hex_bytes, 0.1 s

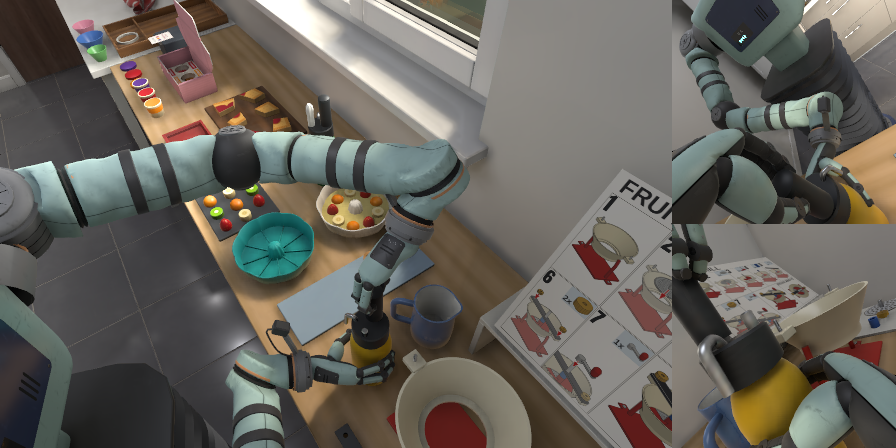R 11 698 325, 65 24 72, 74 0 -67, 60, tips 12 4 104, 17 76 105, 3 78 105. L 15 557 336, -4 100 -2, 64 4 77, 20, tips 13 -23 105, 18 -56 105, 3 -55 105. Base. Camera 1594, -6 76 65, 100 7 0

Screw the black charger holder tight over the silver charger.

8008008008008008006FF8008008008008008008008008007FF8007F3800800800EA080085A80D7F57CD80C8007DA800800800800
